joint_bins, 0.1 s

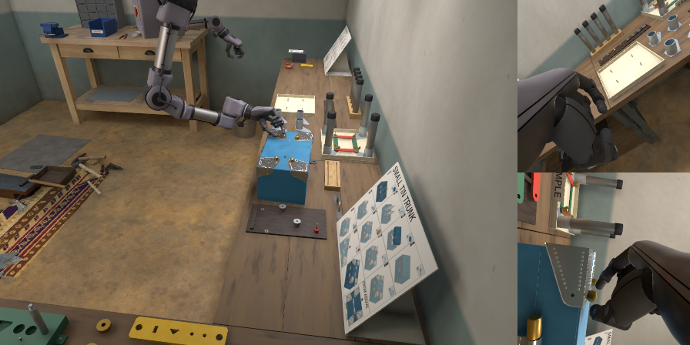R joints -26 3 93 -95 -40 49, 353 -383 969, 20 -87 -45, 97 10 23, 12, tips 15 28 124, 22 66 126, 5 43 74, -11 40 66, -27 38 60. L joints -6 51 106 64 -56 -21, 462 438 1043, 4 -2 -100, -87 50 -5, 11, tips 16 -28 108, 22 -65 110, 5 -43 74, -11 -40 66, -27 -38 59. Torso joints 637. Base. Camera -221 -1549 1623, 32 77 -55, 92 -38 0

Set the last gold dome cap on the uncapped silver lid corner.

128 128 126 126 128 131 31 128 128 128 128 128 128 128 128 128 128 128 128 128 128 128 128 128 128 128 128 128 30 128 128 128 128 128 128 128 128 128 128 128 128 128 128 128 128 128 128 128
